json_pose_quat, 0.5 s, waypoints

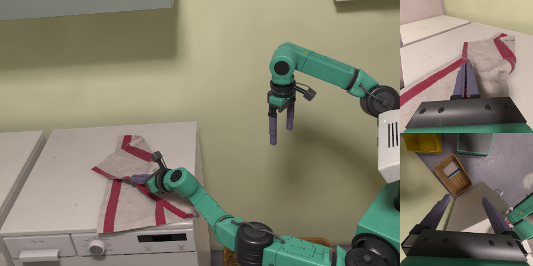R 446 -66 1054, 0 0 -100, 0 100 0, 80. L 814 222 903, 93 4 -36, 5 -100 0, 2. Camera -108 875 1799, 57 -60 -56, -76 -64 -8
{"right": {"position": [0.446, -0.066, 1.054], "rotation": [0.001, 0.000, -1.000, 0.000], "gripper": 0.080}, "left": {"position": [0.814, 0.222, 0.903], "rotation": [0.015, -0.825, -0.018, -0.565], "gripper": 0.002}}

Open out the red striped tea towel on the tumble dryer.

{"left": {"position": [0.801, 0.134, 1.012], "rotation": [-0.023, -0.773, 0.022, -0.633], "gripper": 0.000}}
